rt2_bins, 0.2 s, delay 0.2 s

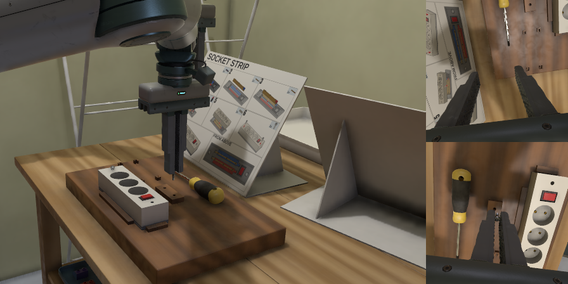R 610 -142 113, 0 0 -100, -99 -13 0, 8. L 698 23 245, 0 0 -100, -99 -12 0, 56. Base. Camera 276 -952 463, 44 84 -32, 89 -45 5

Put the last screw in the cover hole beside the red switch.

0 108 106 126 128 128 128 255 123 96 113 128 128 128 143 128 128 128
